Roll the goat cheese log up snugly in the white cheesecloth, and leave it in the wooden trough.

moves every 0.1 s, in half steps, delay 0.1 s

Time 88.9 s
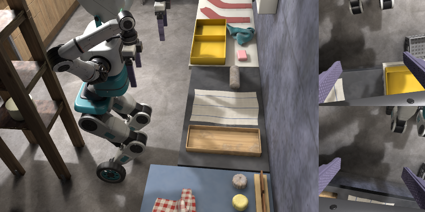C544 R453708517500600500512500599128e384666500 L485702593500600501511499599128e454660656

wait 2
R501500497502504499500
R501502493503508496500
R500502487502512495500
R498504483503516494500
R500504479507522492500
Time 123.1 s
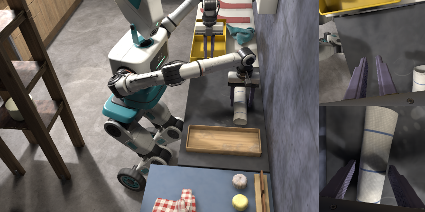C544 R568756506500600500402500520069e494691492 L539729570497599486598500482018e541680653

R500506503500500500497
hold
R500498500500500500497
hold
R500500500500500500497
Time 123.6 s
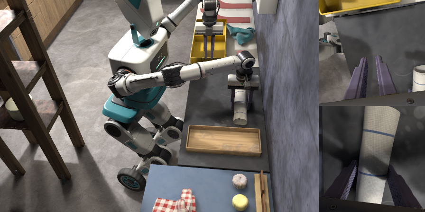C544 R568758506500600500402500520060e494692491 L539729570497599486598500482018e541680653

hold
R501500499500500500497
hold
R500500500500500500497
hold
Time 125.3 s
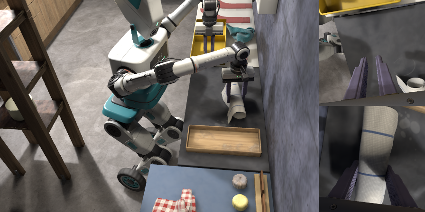C544 R560746505500600500400500501052e488684488 L539729570497599486598500482018e541680653

R483498483500462500500
R483498483501464501500
R483498483501464501500
R483500483500462500500
R484498485500462500500
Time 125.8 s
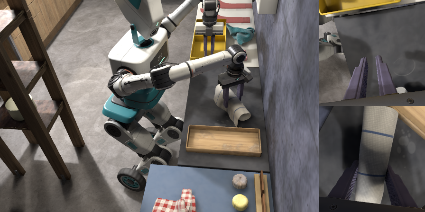C544 R556746500500600500406500466052e484685482 L539729570497599486598500482018e541680653

R484498485500462500500
R483498483500462500500
R482498485500464500500
R482498485499464501500
R483498483499462501500
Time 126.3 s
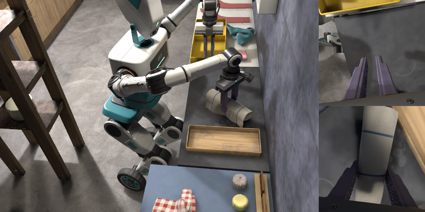C544 R551746496500600500424500435052e479686476 L539729570497599486598500482018e541680653

R483498483500462500500
R483498483500464500500
R483498483500464500497
R484498485500462500500e483500486
R484498485500462500500
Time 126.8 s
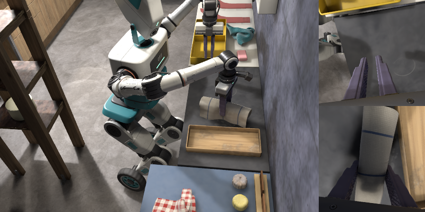C544 R547746491500600500452500412052e475687471 L539729570497599486598500482018e541680653

R483498483500464500497
R483498486501466501500
R489498489501474501500
R493498493500482500500
R496498496
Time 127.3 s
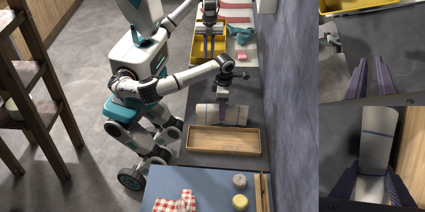C544 R543746487500600500480500402052e471688467 L539729570497599486598500482018e541680653

hold
hold
hold
hold
hold
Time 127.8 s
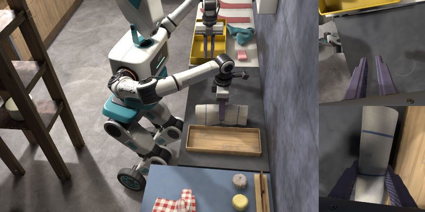C544 R542746487500600500482500402052e471689467 L539729570497599486598500482018e541680653

R499498501
hold
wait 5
R496498484
R493498465
R490500442500498500500
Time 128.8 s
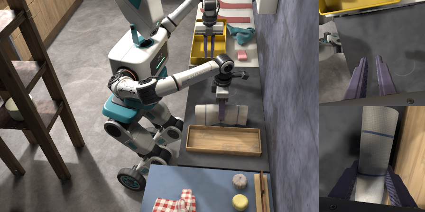C544 R542746486500600500482500402052e470689466 L539729570497599486598500482018e541680653

R485500427
R483502421
R485506424
R488520438
R491532455e487512487
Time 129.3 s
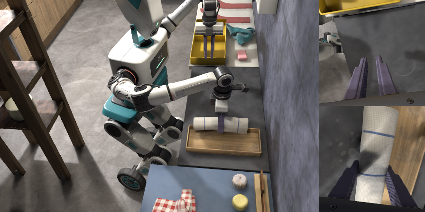C544 R539747467500600501483501402052e465692461 L539729570497599486598500482018e541680653

R494536463
R494532466
R494526472
R496516479
R497506489
